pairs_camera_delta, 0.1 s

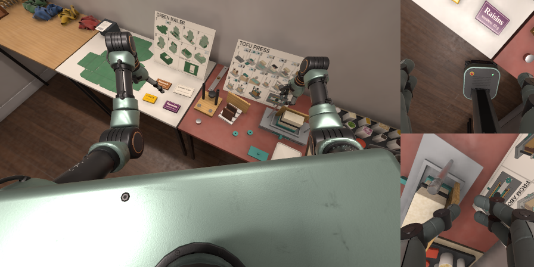R 447 -177 793, 7 33 94, -14 -93 34, 16, tips 0 -17 146, 12 16 147, -12 16 147. L -253 -192 699, 0 40 92, 99 -10 4, 126, tips 0 75 145, 12 -74 147, -12 -74 147. Base. Camera 832, 0 -39 -92

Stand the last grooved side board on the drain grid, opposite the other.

R: position x=-25 y=-18 z=+7 rotation rx=-0.4 ry=-8.2 rz=-22.6 thumb thumb_x=+0 thumb_y=+0 thumb_z=+0 index index_x=+0 index_y=+0 index_z=+0 middle middle_x=+0 middle_y=-1 middle_z=+0 | L: position x=+0 y=+0 z=+0 | base forward=+0 left=+0 turn_left=+0.0
